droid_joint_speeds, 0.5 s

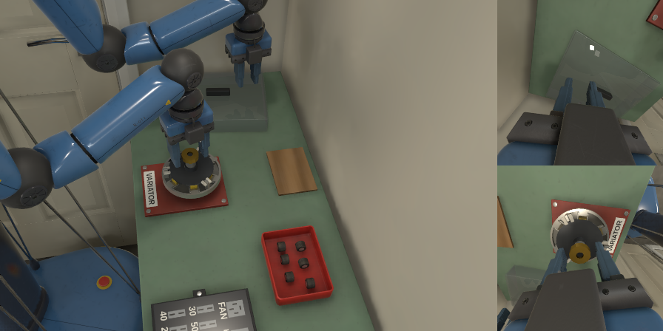R joints -48 21 87 0 -108 101, 398 143 106, 0 0 -100, -79 -61 0, 53. L joints 25 15 97 0 -112 -85, 479 399 110, 0 0 -100, -86 -50 0, 28. Torso joints 777. Base. Camera 603 -538 908, -7 64 -76, 99 16 3

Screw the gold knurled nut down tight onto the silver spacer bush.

[0.11, 0.01, 0.11, 0.00, -0.12, -0.66, 0.36, 0.00, 0.00, 0.00, 0.00, 0.00, 0.00, 0.70, 0.000, 0.000, 0.000, 0.000]
